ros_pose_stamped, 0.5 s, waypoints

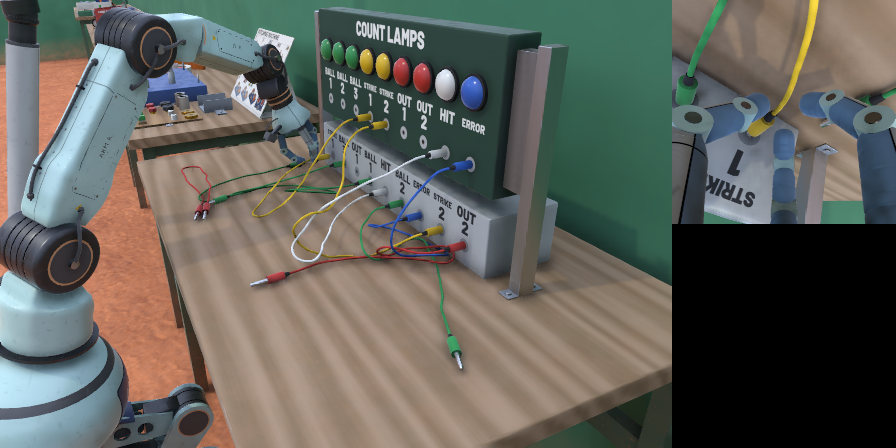R 563 282 45, 40 -2 -92, -9 99 -6, 27, tips 0 -21 147, 19 11 147, -19 11 147. Base. Camera 113 -923 473, 35 83 -43, 91 -41 -3
pose: {position: {x: 0.5633, y: 0.2823, z: 0.0454}, orientation: {x: -0.051, y: 0.977, z: -0.020, w: 0.205}}
gripper: {position: 0.0271}
thumb: {thumb_x: 0.0000, thumb_y: -0.0211, thumb_z: 0.1469}
index: {index_x: 0.0192, index_y: 0.0111, index_z: 0.1468}
middle: {middle_x: -0.0186, middle_y: 0.0108, middle_z: 0.1468}
base: {forward: 0.0000, left: 0.0000, turn_left: 0.000}

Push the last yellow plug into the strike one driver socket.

pose: {position: {x: 0.5642, y: 0.2818, z: 0.0449}, orientation: {x: -0.049, y: 0.976, z: -0.020, w: 0.212}}
gripper: {position: 0.0071}
thumb: {thumb_x: 0.0000, thumb_y: -0.0097, thumb_z: 0.1470}
index: {index_x: 0.0100, index_y: 0.0057, index_z: 0.1469}
middle: {middle_x: -0.0097, middle_y: 0.0055, middle_z: 0.1469}
base: {forward: -0.0001, left: 0.0002, turn_left: 0.001}
